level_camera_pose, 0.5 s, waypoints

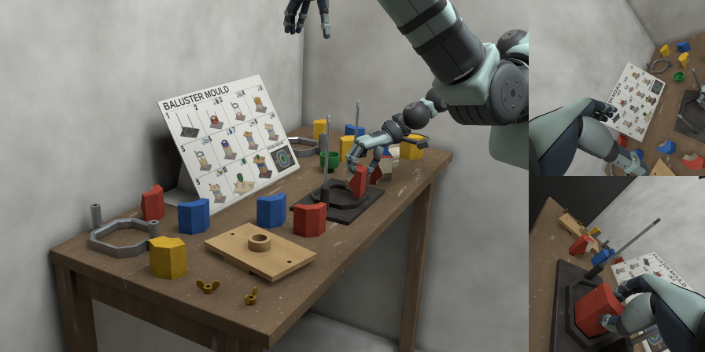R 244 515 1370, -33 94 -9, -91 -35 -22, 24, tips 13 19 104, 19 56 105, 5 56 105, -8 36 47. L 97 149 1214, 0 100 0, 56 0 -83, 81, tips 13 10 103, 18 -89 104, 3 -89 105, -11 -90 102. Base. Camera 598, 0 36 93, 100 0 0
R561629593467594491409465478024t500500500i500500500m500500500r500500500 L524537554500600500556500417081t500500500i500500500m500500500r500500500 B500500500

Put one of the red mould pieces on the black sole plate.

R561632593469595492408468477010t501512497i500495498m499495498r500499501
